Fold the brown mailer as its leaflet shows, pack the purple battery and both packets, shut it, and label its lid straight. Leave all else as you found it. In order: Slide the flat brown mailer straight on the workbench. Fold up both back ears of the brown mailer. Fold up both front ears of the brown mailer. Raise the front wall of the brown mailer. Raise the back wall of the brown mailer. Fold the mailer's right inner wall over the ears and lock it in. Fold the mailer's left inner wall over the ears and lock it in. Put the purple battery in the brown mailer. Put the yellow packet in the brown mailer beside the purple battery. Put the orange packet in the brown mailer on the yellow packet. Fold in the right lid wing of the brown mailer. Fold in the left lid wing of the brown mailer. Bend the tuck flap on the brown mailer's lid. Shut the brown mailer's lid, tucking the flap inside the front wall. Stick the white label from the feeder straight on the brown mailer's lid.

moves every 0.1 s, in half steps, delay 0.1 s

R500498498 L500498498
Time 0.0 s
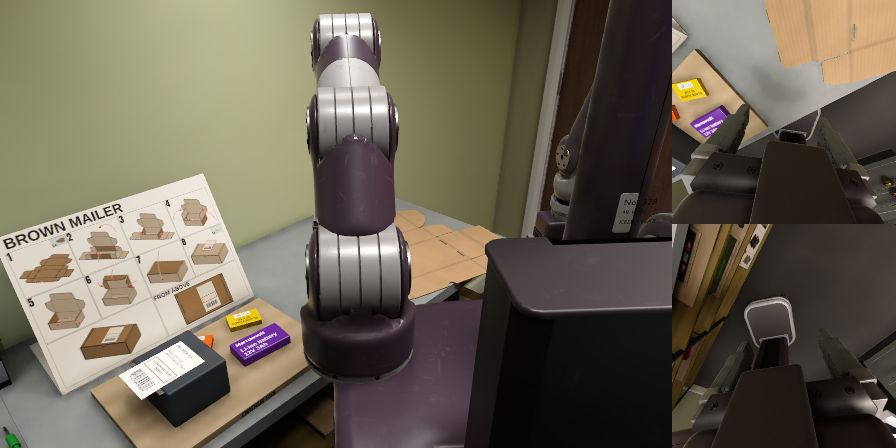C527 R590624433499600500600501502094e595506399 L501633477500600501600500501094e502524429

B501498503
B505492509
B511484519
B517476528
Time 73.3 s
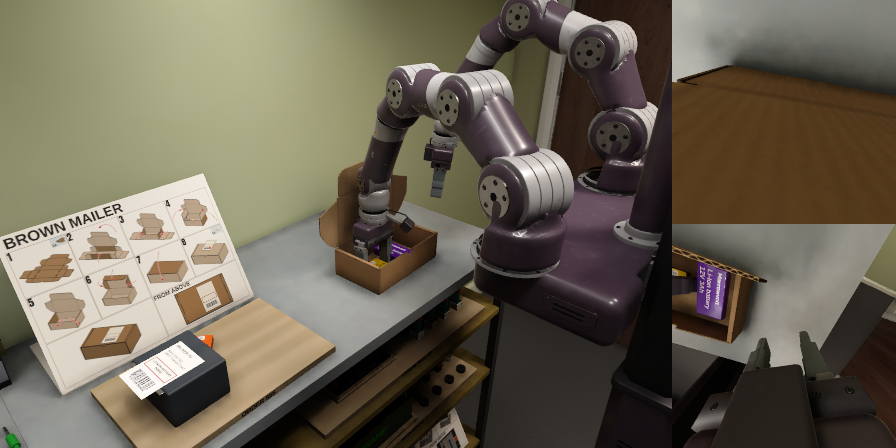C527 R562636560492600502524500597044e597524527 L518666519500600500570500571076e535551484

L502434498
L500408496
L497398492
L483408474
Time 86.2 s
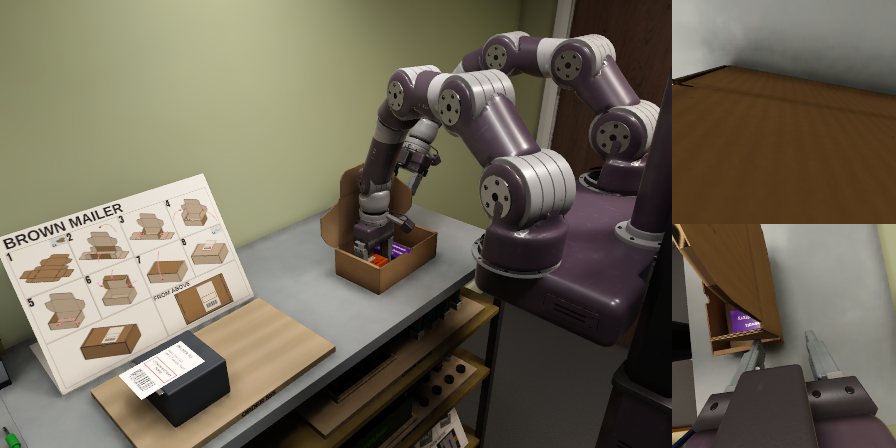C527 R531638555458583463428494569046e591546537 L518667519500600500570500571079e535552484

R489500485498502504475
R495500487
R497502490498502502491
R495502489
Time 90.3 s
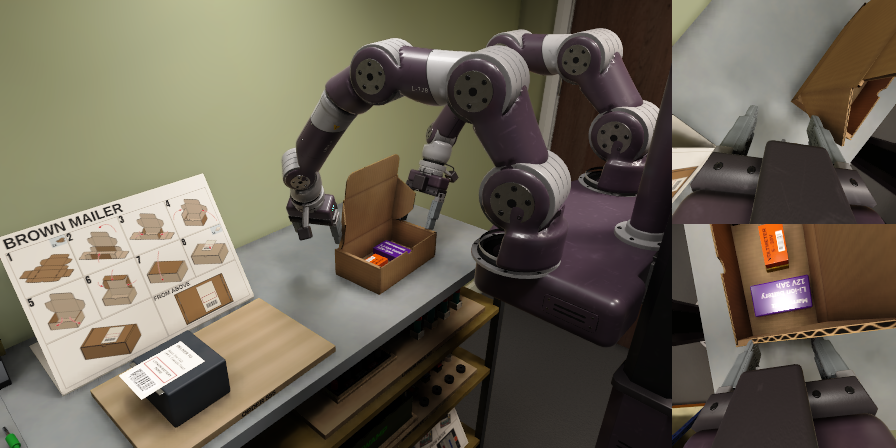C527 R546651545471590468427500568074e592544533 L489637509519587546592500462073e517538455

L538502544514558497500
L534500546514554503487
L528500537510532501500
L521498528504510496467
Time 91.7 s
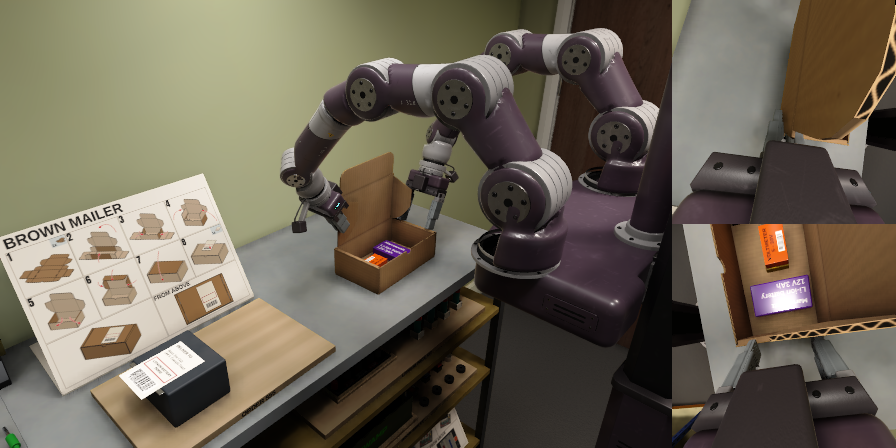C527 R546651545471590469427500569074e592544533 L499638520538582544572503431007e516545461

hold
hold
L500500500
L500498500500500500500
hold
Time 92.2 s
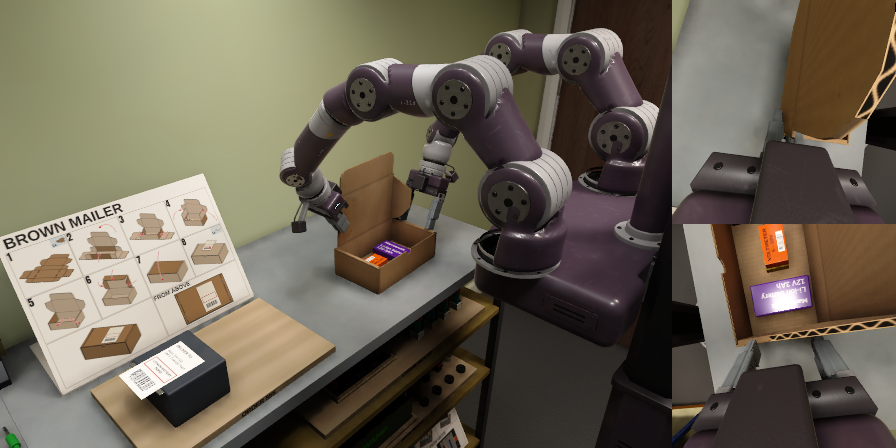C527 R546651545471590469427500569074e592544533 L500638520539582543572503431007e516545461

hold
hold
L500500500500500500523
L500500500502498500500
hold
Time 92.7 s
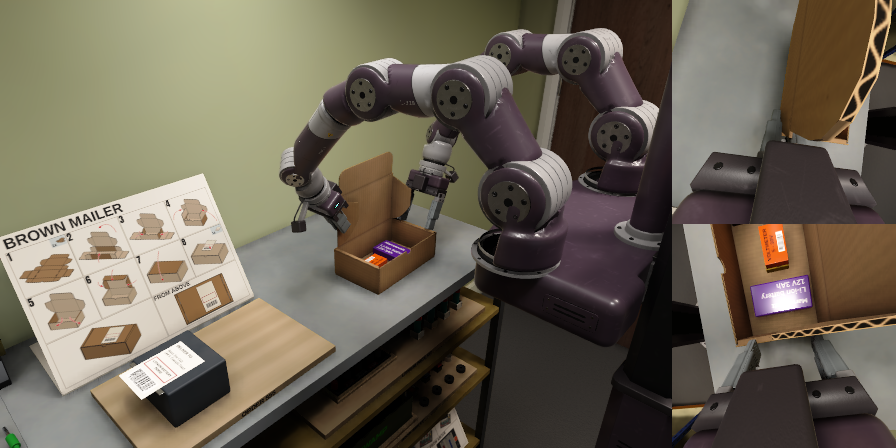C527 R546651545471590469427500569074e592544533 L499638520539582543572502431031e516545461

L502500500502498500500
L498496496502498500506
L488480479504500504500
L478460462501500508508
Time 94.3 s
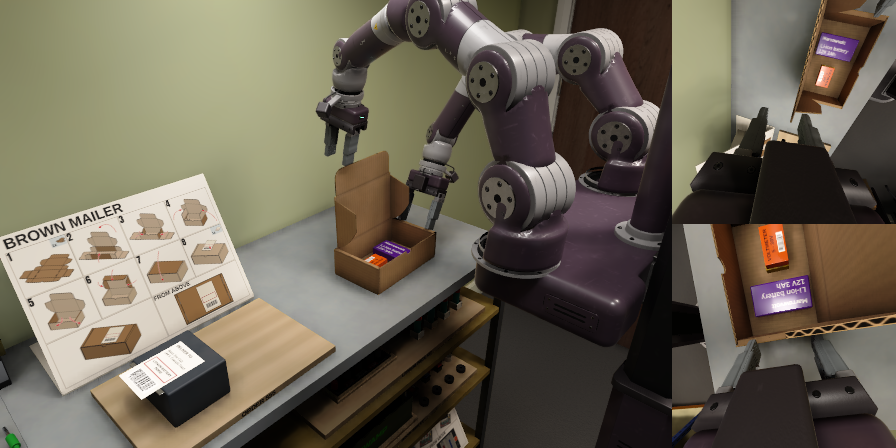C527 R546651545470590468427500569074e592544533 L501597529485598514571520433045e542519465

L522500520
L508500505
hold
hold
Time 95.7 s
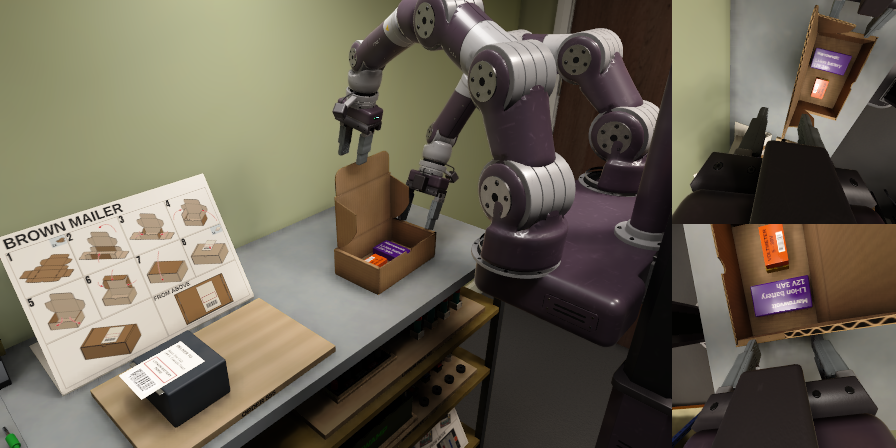C527 R546651545470590468427500569074e592544533 L508600530486598513572519434045e544519465

L511522489
L509518491
L514512485
L516508484
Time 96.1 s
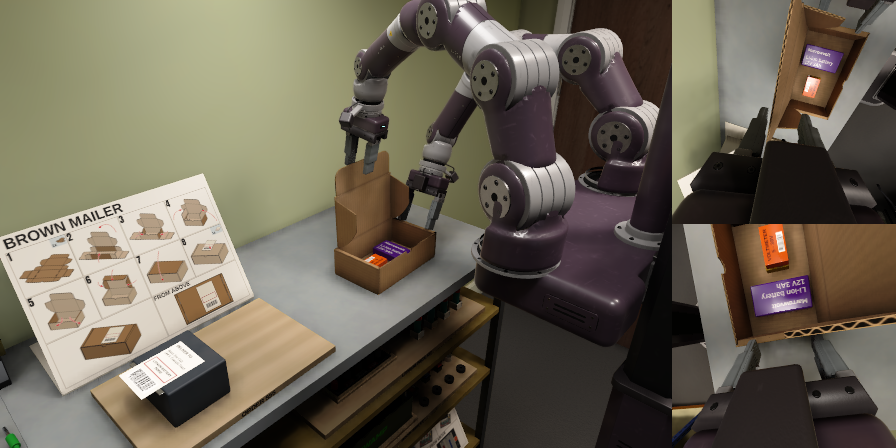C527 R546651545470590468427500569074e592544533 L510604528487598512573517434045e545519464

L516512485498500498500
L514516485495500493500
L514520485493500493500
L511524489493500493500
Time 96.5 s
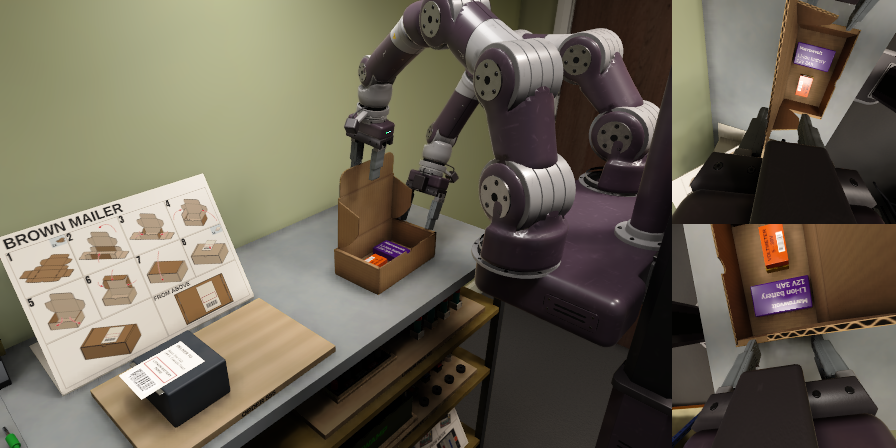C527 R546651545470590468427500569074e592544533 L513607525490599509573513433045e545519464

L509528493493500491500
L505532494493500491500
L502546496489500489500
L500558498489500489500
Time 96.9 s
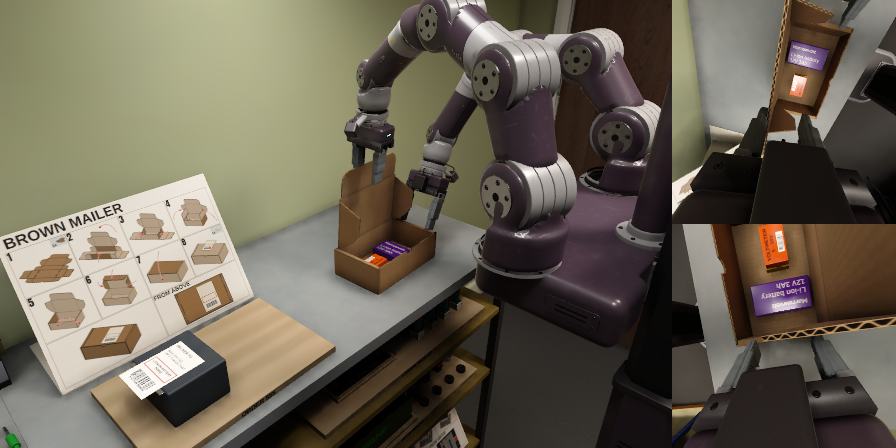C527 R546651545470590469427500569072e591544533 L514609524494600506574509433045e543520466

L496566502491500489525
R496502504 L496502504500500500500
R498502504500500500500 L493466507
hold
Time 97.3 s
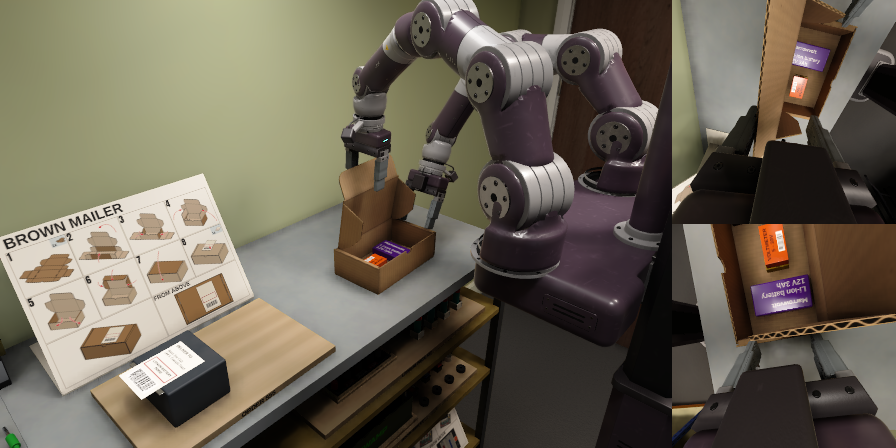C527 R545651546471590468427500569074e592544533 L513609526493600506574509433070e543521466

L505498494498500498500
L500498498498500498475
L500500498
L502500496500500500500
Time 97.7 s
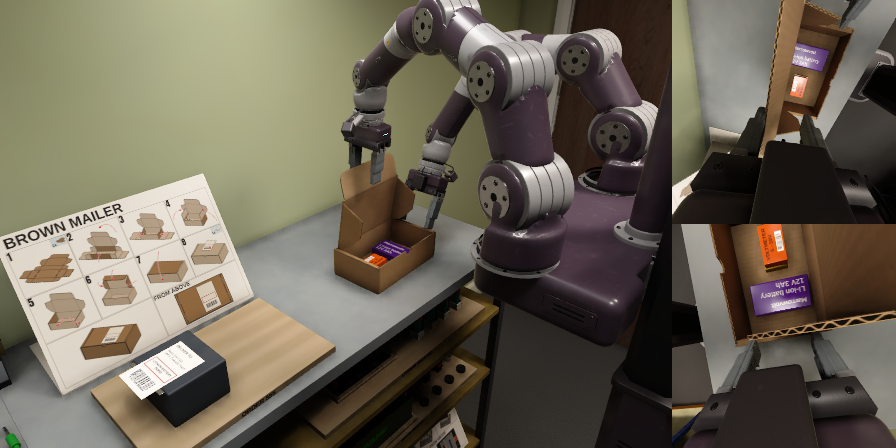C527 R545651546471590469427500569073e592544533 L513609526495600505574508433045e543521467

R500502496 L500500498500500500489
R500506496 L491508505
R499508494 L483518510500500502480
R499512494 L481522512503500506500
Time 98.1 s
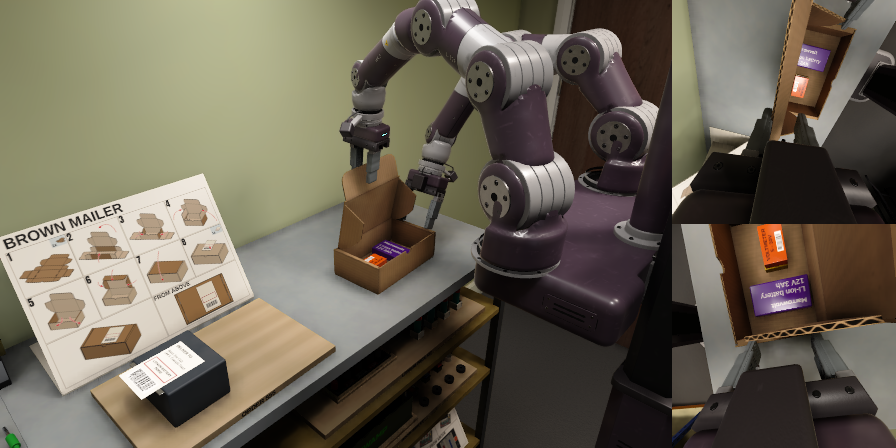C527 R545651546470590469427500569073e592544533 L511610527494600506574508433014e542522468

R499514494 L483522510511500511495
Re496510498 L483522510526500519500e508484485
L483526510540502524500
R499514494 L485532509550508521500
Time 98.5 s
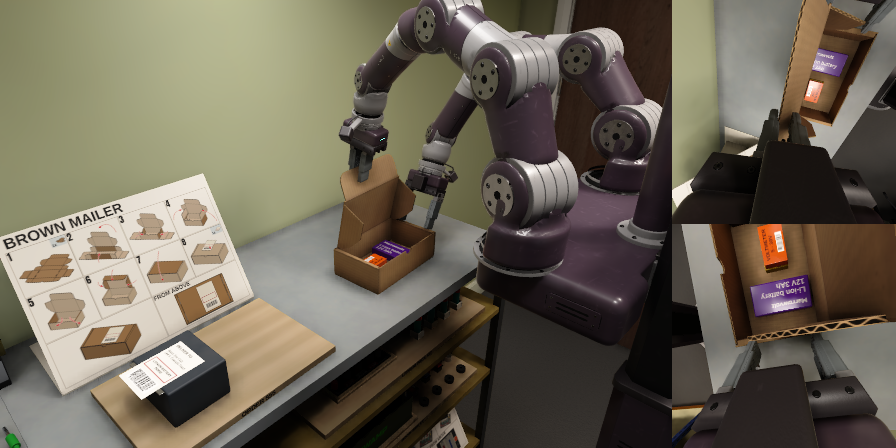C527 R545651546470590469428500569072e591545533 L508609530481596523570529435018e544519465

L487538507554512518500
L485544505554512522500
L486550499546510525500
R494502503500500500500 L494504501498500498500
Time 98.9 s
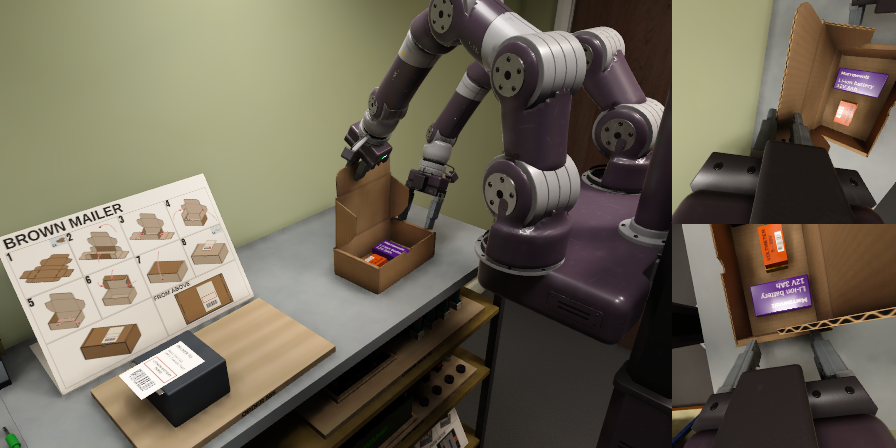C527 R546651545470590468428500569072e591545533 L507609532469575558555564447010e546517456

hold
hold
L506496499500500500497
hold
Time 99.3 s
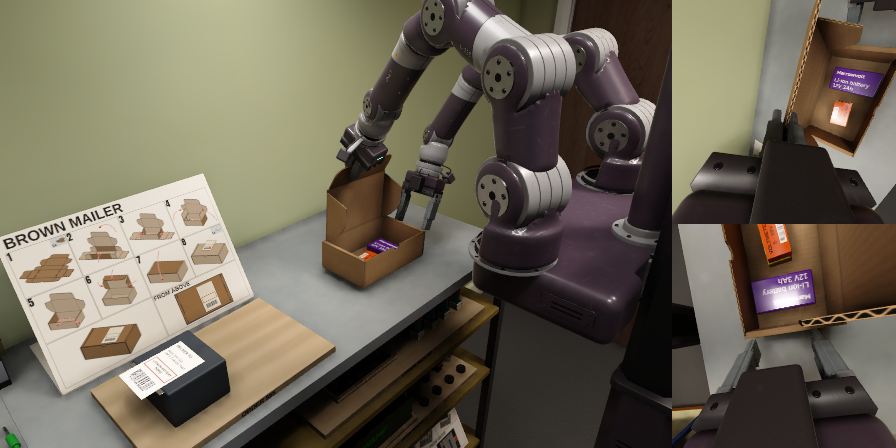C527 R544651546470590468428501569074e591545533 L505609533473582550560555442008e546516457

hold
hold
R502488502 L498500500496498496500e498510500
R506476505e504498498 L498500498493498491500e494506503
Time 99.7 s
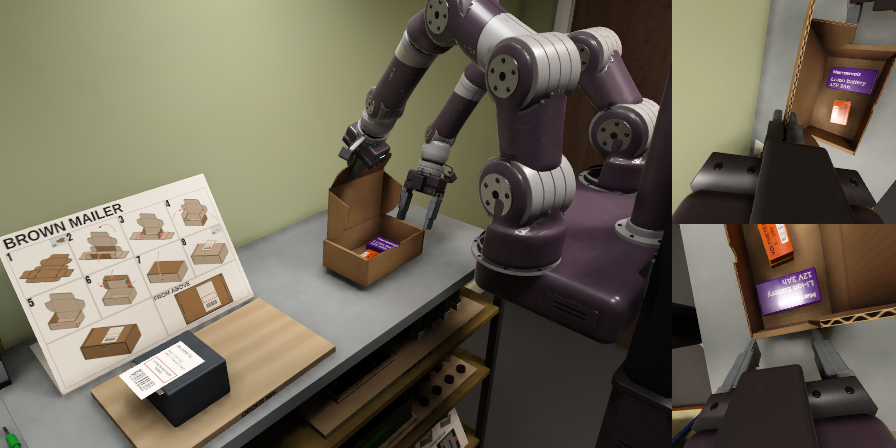C527 R545650546470590468428500569074e592544533 L506609533473583549561554442008e546517457

R504476498e505486492 L505498492493498487505e494504503
R499484490 L510500485495500485500
L510504481496500483496
L508506481495500485500
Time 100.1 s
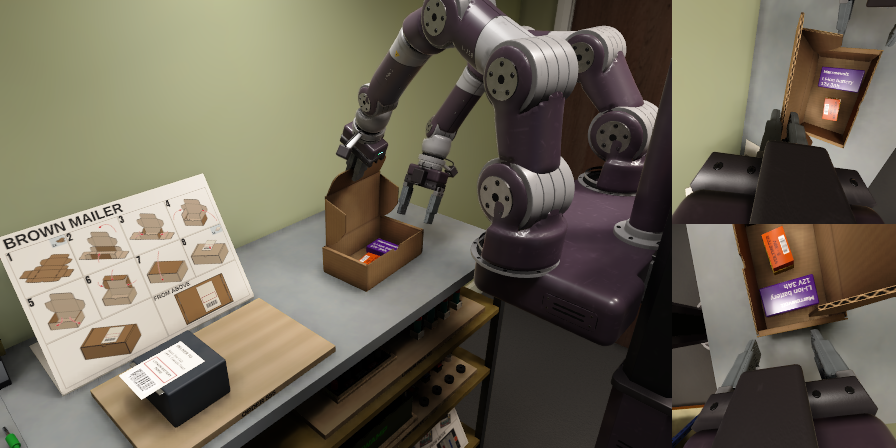C527 R545647545470590468428500569074e593542532 L507609530482588545566544440008e545517456

L508506483495500487500
L508504483497498490500
L508504485499498492500
L505504488
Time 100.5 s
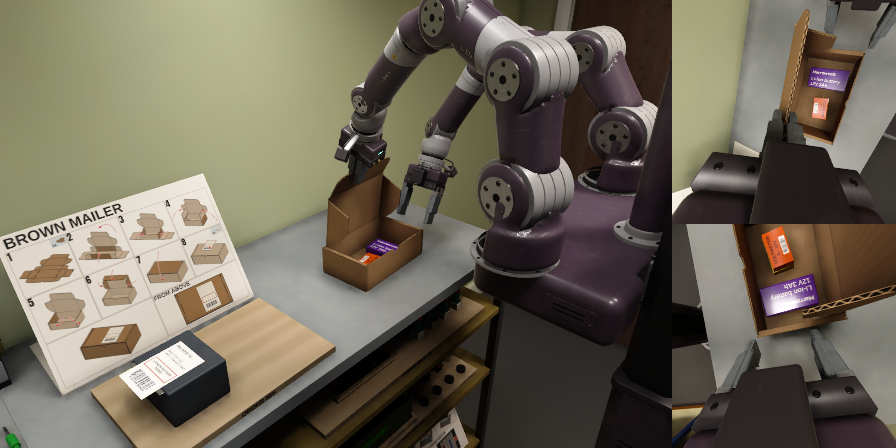C527 R545647546470590468428500569074e593542532 L508610528488589543570538440009e544517455

L503504492498500498500
hold
hold
R486502503502498498500 L500498500498500500519
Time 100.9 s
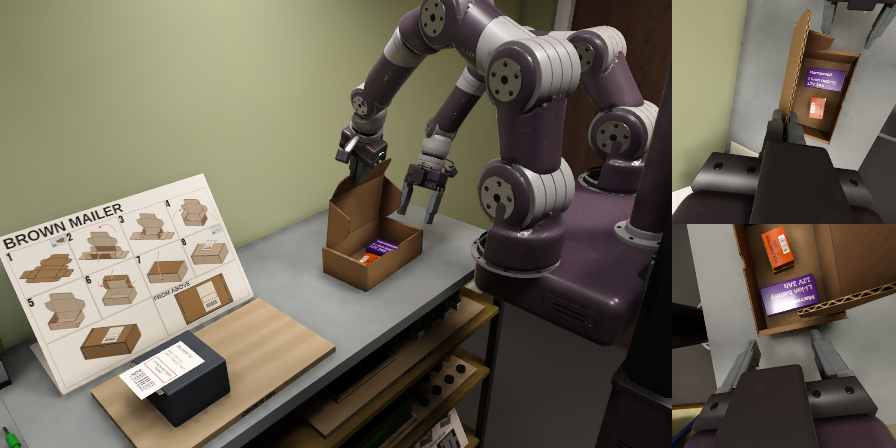C527 R545647546470590468428500569074e593542532 L509610527489590543570537440009e544517455

R473506509502496498500 L502492502496500500537
R467506513502496498500 L500476504484498500500
R471508511502498500500 L496460504470494503500
R483508506502498500500 L490444503463492506500
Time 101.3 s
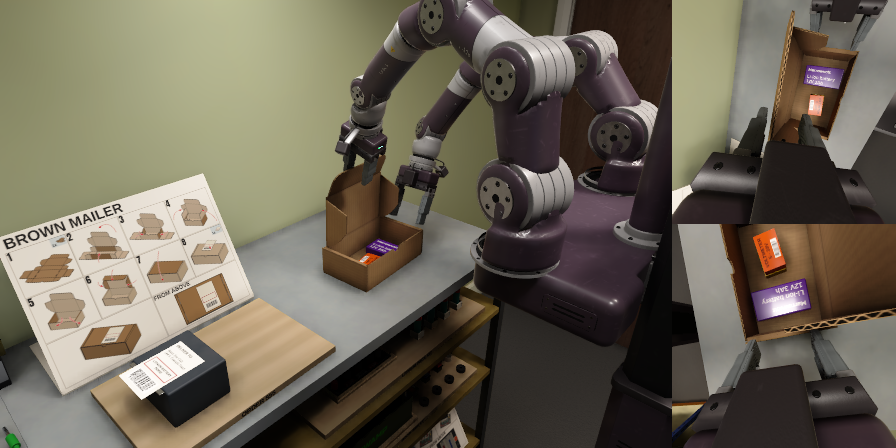C527 R538649548472591469426500567074e589546533 L508606528488594532571530437046e544515458

R496510502 L486440503463492506500
R500510498 L470456517477494506500
R500512496 L456480534
R498510498 L467494527500500502500
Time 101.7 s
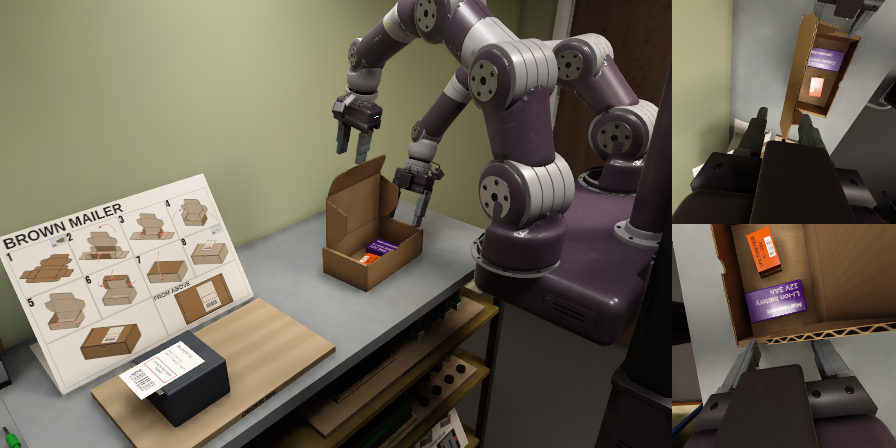C527 R538651548472591469426500567074e588548533 L503597532484598515573522435046e542518466

R500514498
R500514498502500500500
L500500500
hold
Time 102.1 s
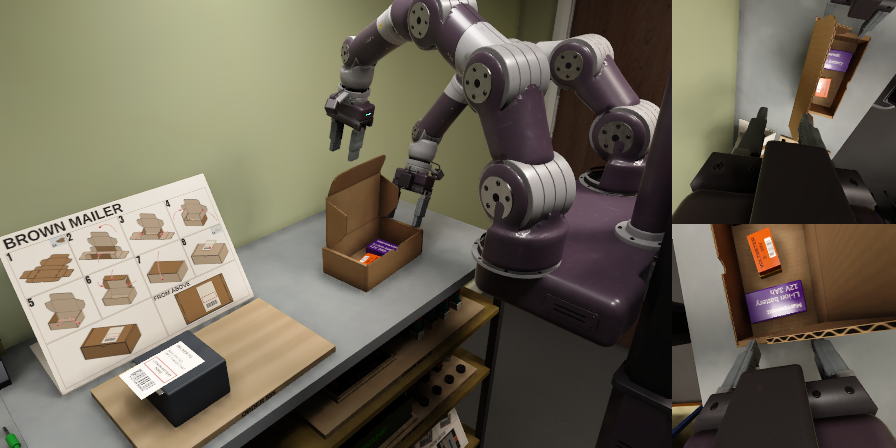C527 R538651548472590468426500567074e588548533 L501597533484597515573522435046e541519467

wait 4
L500498502
hold
hold
L500500500
hold
L500508498500500498500
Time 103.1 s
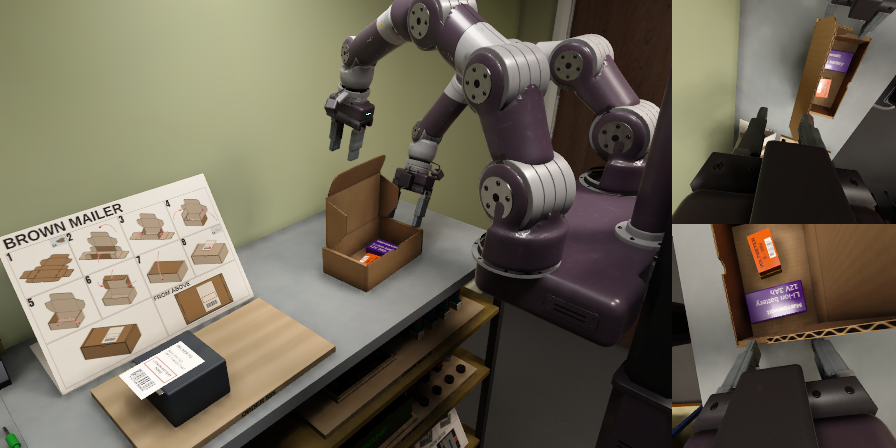C527 R538651548472590468426500567074e588548533 L501597533483597515573523435046e541519467

L501524492496500496500
L503532492494500495500
L502528496494500495500
L504520496
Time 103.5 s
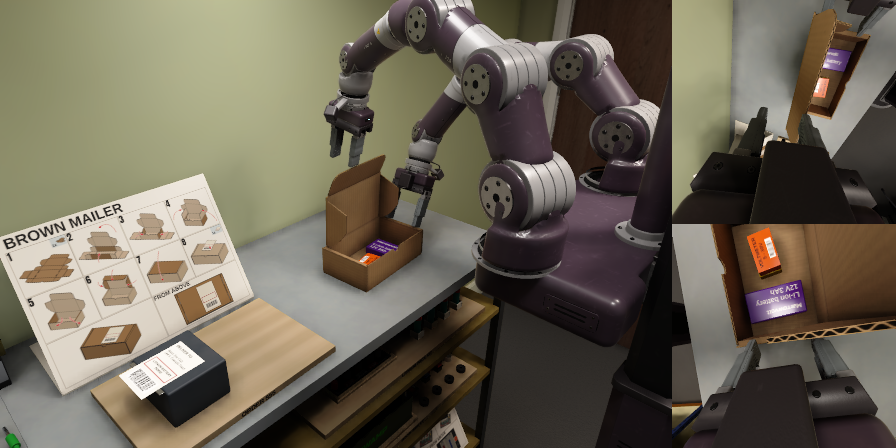C527 R538651548472590468426500567074e588548533 L501602532486598513573519435046e540521469

L507518491496500498500
L511520487496500496500
L514524485495500493500
L514528485495500493500
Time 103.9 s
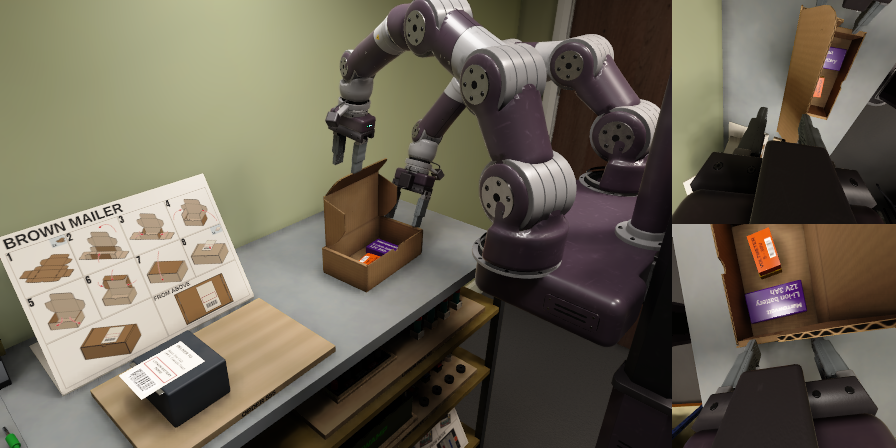C527 R538651548472590468426500567074e588549534 L504605530489599510574515434046e539522469

L514532485493500493500
L511536489495500493500
L507540493495500493500
L503538494497500494500
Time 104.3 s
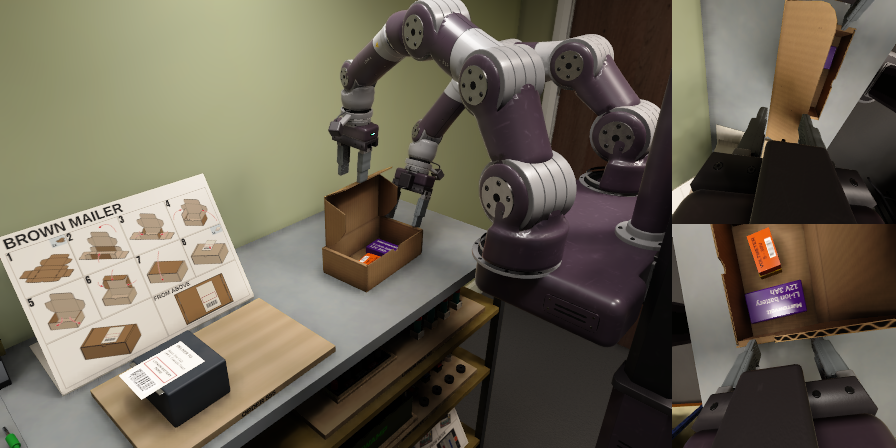C527 R538651548472590468426500567074e588549533 L506611528494600506574508434046e538525471

L498532498
L494526503502500496524
L485516513504502496500
L483512512505502494504
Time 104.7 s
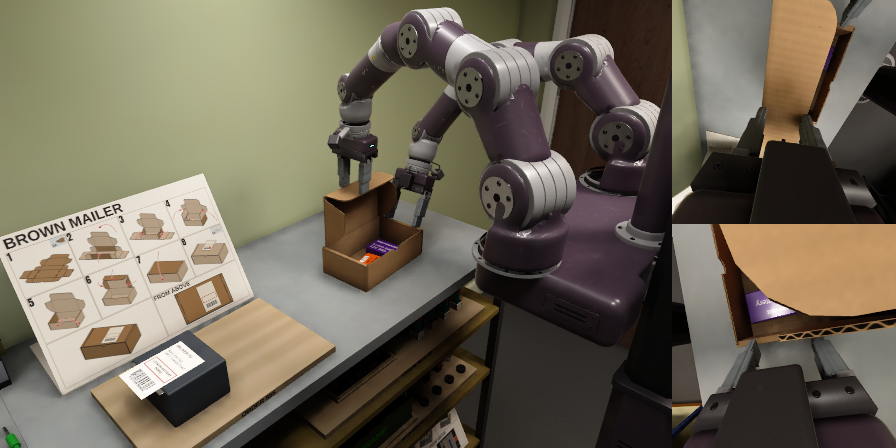C527 R538651548472590468426500567074e588548533 L506617528498600505575505434071e536528472

L489516507505502494500
L496518502505502494484
L498514502503502494500
L498514500500500498489
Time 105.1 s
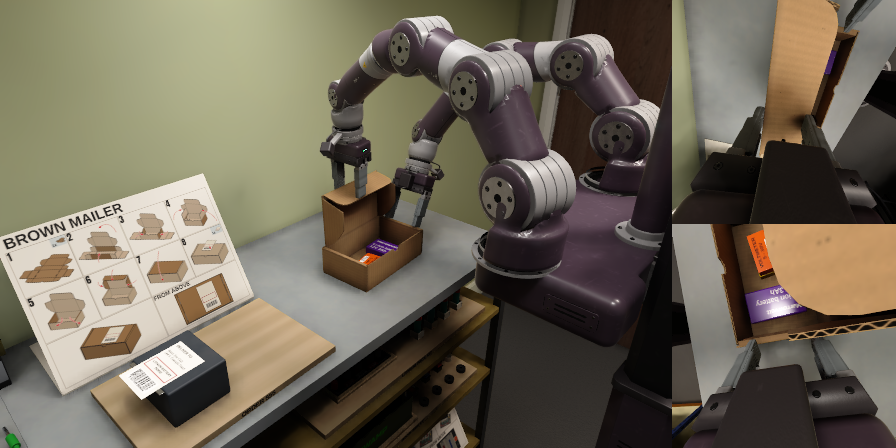C527 R538651548472590468426500567074e588548533 L504620530503600508574503433052e533531473

L498514500496500502500
L500512498
L500506500498500502500
hold
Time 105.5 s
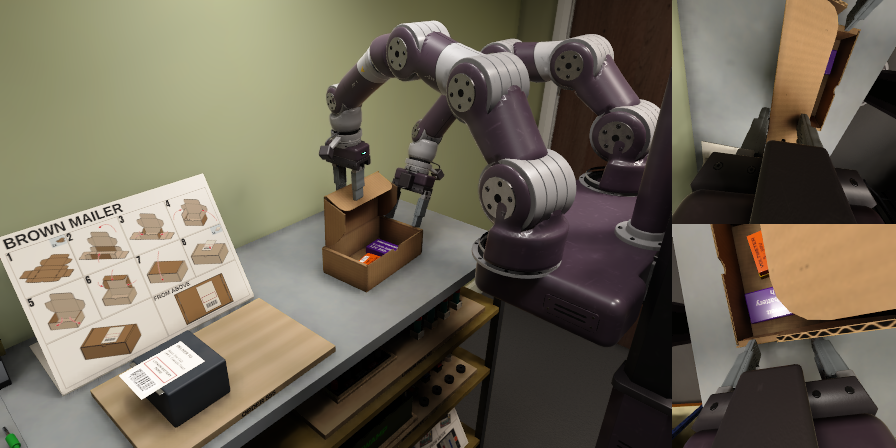C527 R538651548472590468426500567074e588548533 L504622530503600506574502433041e533532474

hold
L511512489496500502500
L525524476492498501503
L531532471488498497500
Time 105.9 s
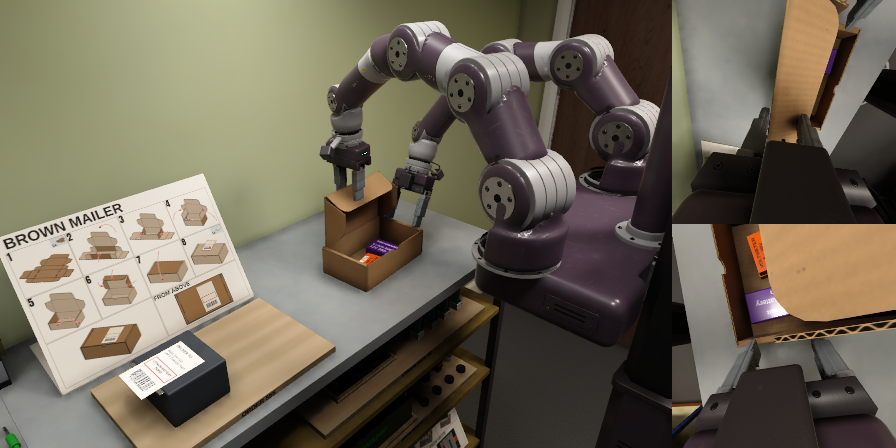C527 R538651548472590468425500567074e588548533 L506623528502600503574501433041e535532474

L531536471488500495508
L529540475490500495500
L525544476498500500497
L522546478517500512500
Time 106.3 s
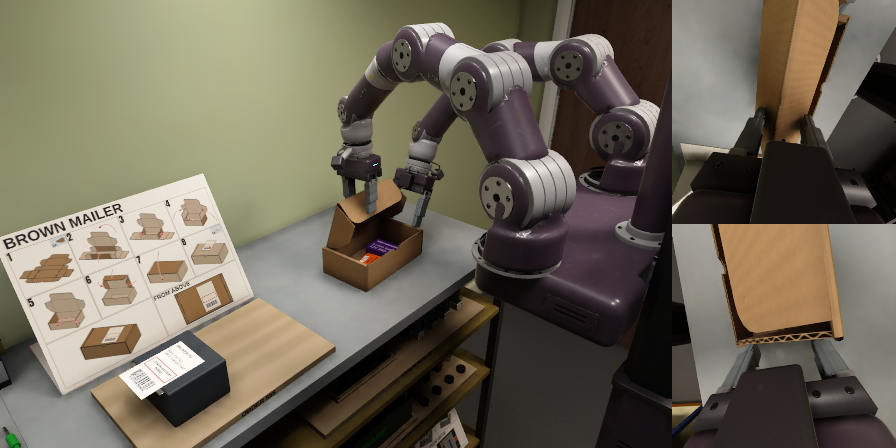C527 R538651548472590468425500567074e588548533 L512630523505600497575494434052e536534475

L522544478536500524497
L520542480544502527500
L516538484544504523500
L509534487538506520500
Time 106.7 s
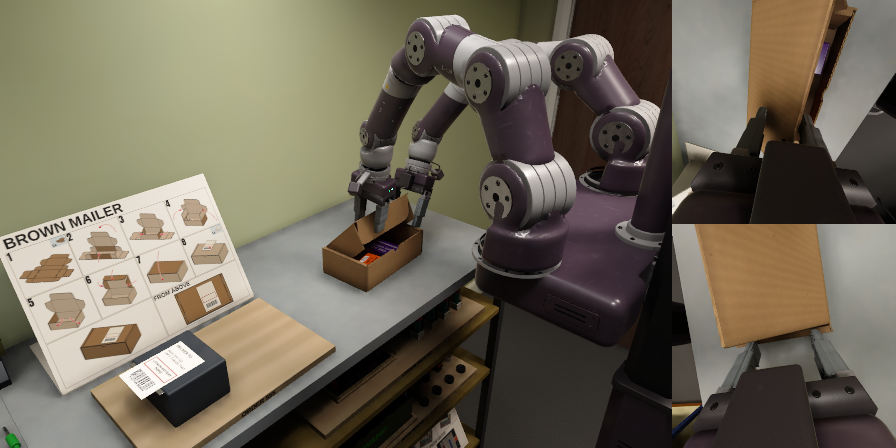C527 R538651548472590468425500567074e588549534 L516639520489597522572523435048e542529467

L507530489532504517500
L505526492525504513497
L503520494513502507510
L505514492489498493506
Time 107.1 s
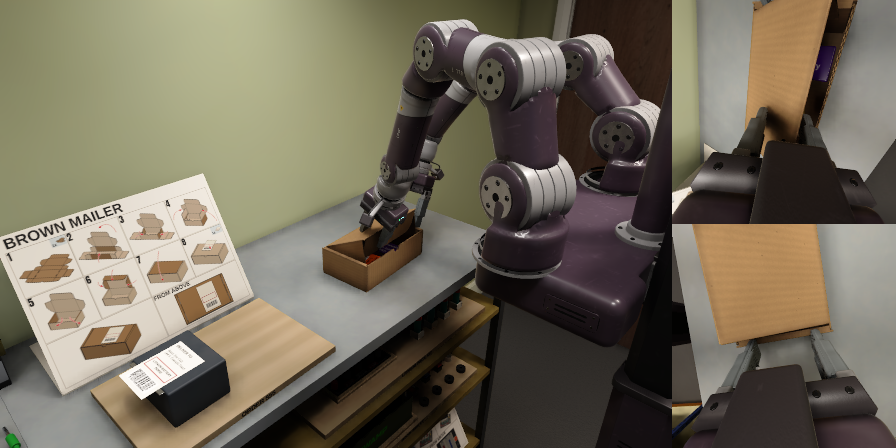C527 R538651548472590468425500567074e588549533 L518644518479587544566546440047e543532465

L507508493464494480511
L507504493452494473500
L509502495452494475500
L508504497470496483500
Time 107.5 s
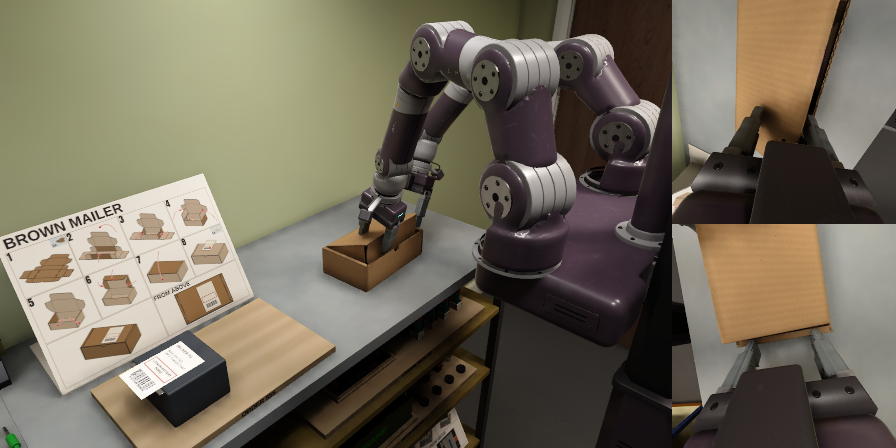C527 R538651548472590468426500567074e588548533 L519645517490597521573522435061e541532471

L504504498489500493500
hold
hold
L504512498492500499504
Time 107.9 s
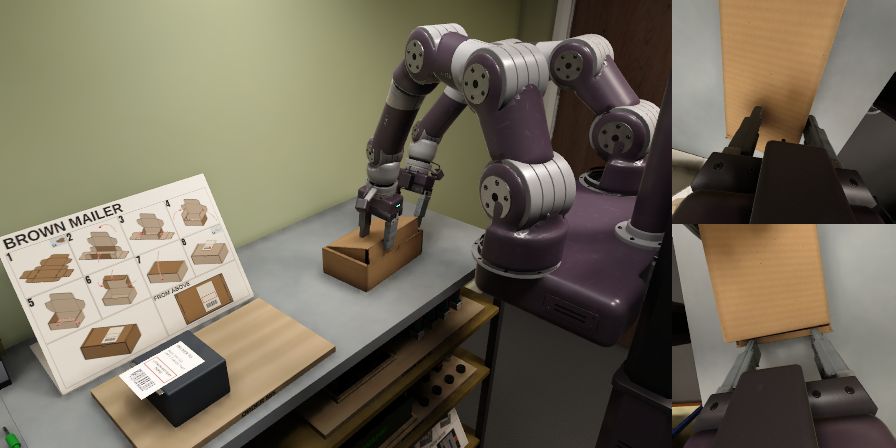C527 R538651548472590468425500567074e588548533 L519645516494599512574513434060e541533472

L506518497486500499505
L504520498488500497500
L502518498492500495500
L500514498495500493500
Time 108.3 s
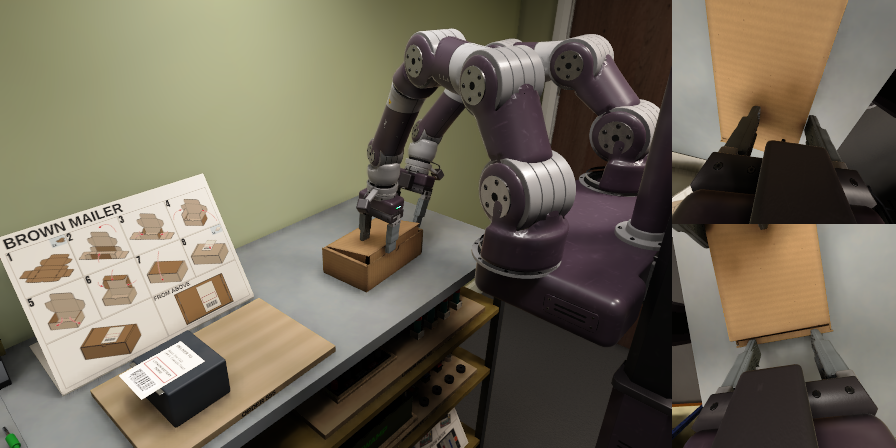C527 R538651548472590468425500567074e588548533 L520648516495600505574507433065e540537475

L500510498495500493500
L500508498496500496500
hold
hold
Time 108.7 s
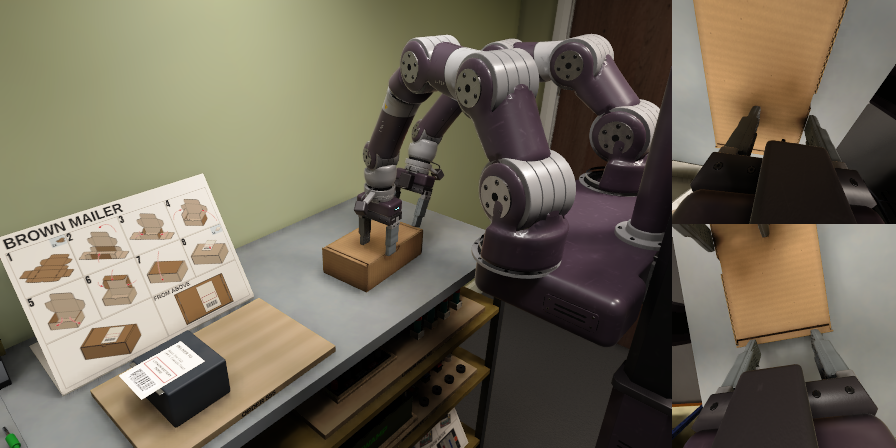C527 R538651548472590468425500567074e588548533 L520650516498600502574503433065e539538476

R504486504515500487500 L496482500498500498500
R507454511531500475460 L492458497496500496500
R498428516537500470460 L478438482
R490420517537500470460 L471436465
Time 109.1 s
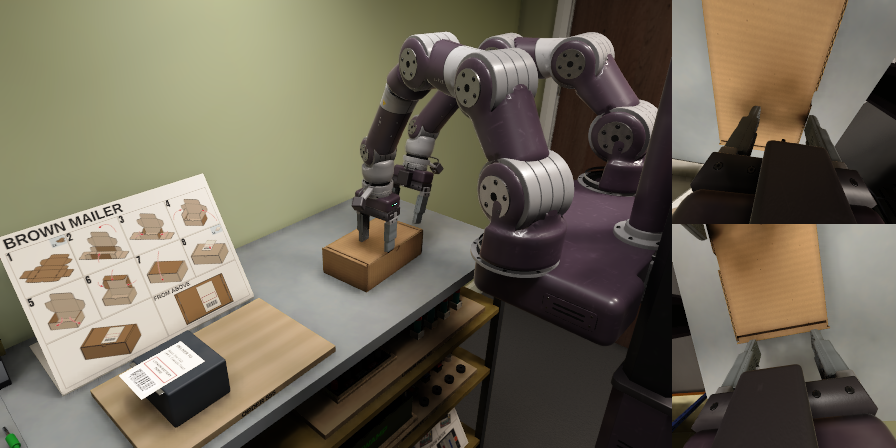C527 R538645550482596480425500567057e586539527 L518644516500600501574501433065e539533473

R486432515533502473460 L479458472
R486452515524502480500 L491484489
R491476511513500489500
hold
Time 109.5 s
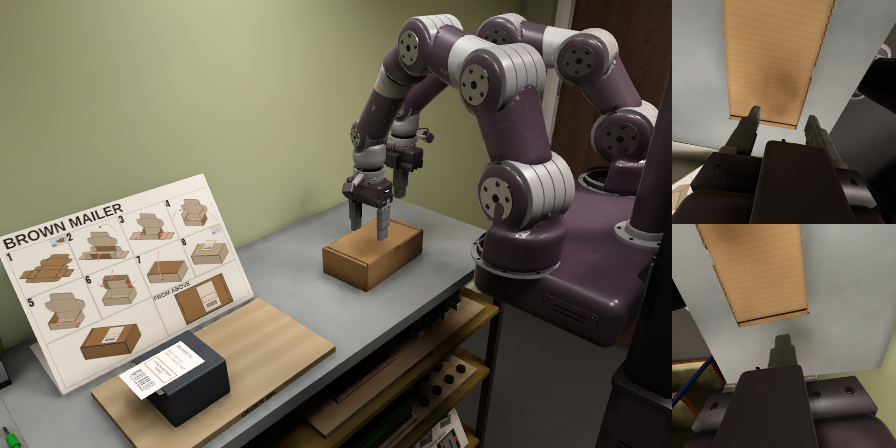C527 R536633553499600500426499567000e582535521 L514637511500600501574501433065e538529470

hold
hold
hold
hold
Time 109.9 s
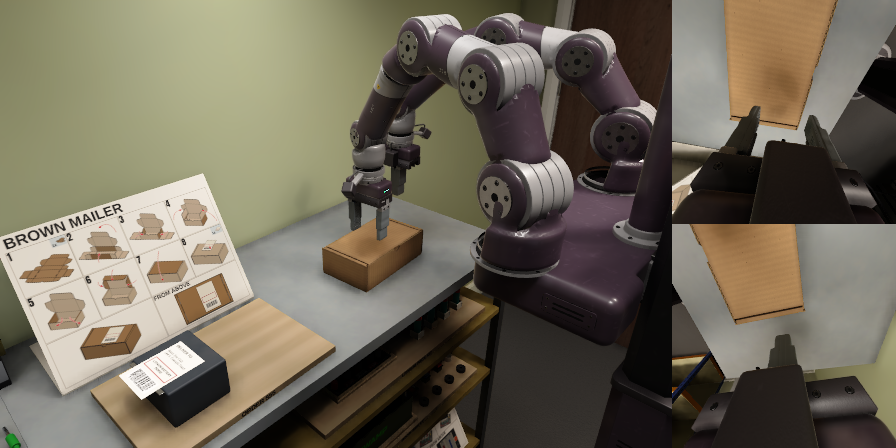C527 R535633553500600501426499567000e582534521 L514637511500600501574501433065e538529470

R502500498
R504500498
L502498498
hold
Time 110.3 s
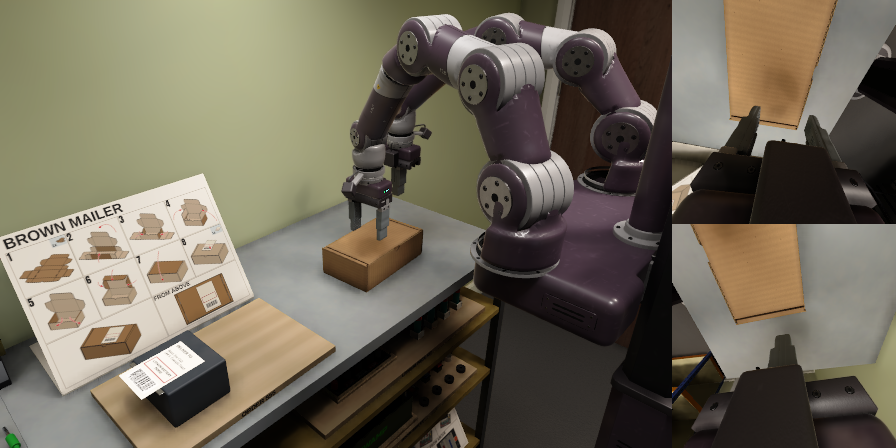C527 R536633553500600501426499567000e583534521 L514637512500600501574500433065e538529470

hold
hold
B500502500
B500508500
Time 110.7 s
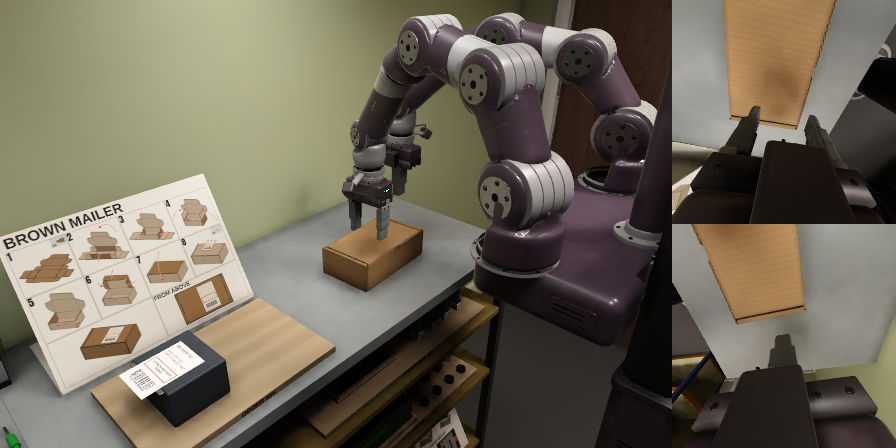C527 R536633553500600501426499567000e582534521 L514637511500600501574501433065e538529469

B500517500
R497498494500500498500 B500527500
B500536500
R497498494 L497500494 B500545500
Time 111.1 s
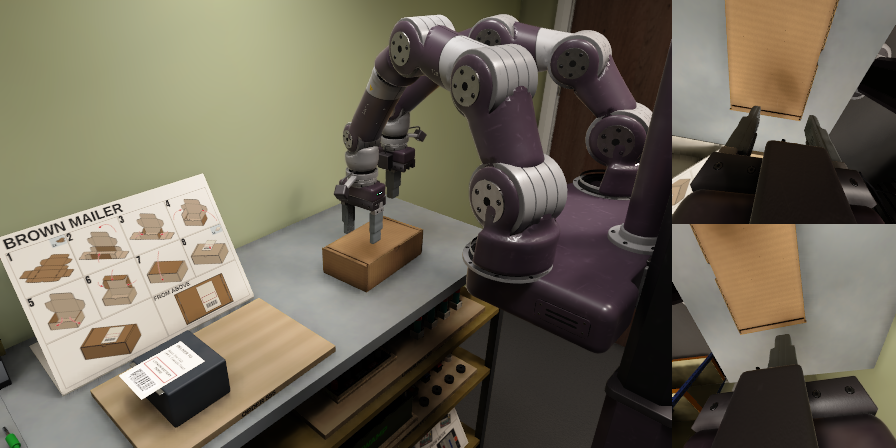C527 R528633546500600500426500567000e574535514 L507637504500600500575501433065e530529462

B499552500
B499558500
B499562500
B500566500
